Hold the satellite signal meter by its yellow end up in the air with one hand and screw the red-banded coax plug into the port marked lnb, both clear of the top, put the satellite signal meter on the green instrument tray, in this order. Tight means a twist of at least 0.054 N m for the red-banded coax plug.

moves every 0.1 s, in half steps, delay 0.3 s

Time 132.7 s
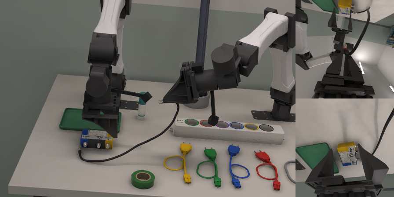C525 R490680571500600500500500400075 L522644557406527518483505402008

hold
hold
hold
hold
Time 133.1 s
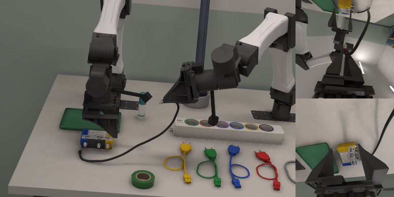C525 R490680571500600500500500400075 L522644557406527518483505402008

hold
R500518503503502503500
R498524501502502506500
R497536503
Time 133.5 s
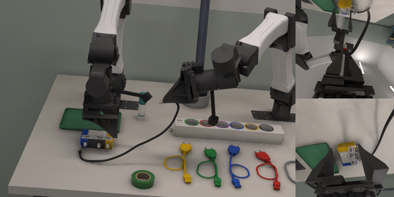C525 R490680571500600500500500400075 L522644557406527518483505402008

R496544501502502509500
R494550499
R494550499
R495544497
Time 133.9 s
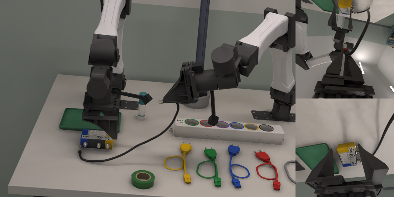C525 R490683572498600500500500400075 L522644557406527518483505402008

R495534497
R496524495
R496518495
hold
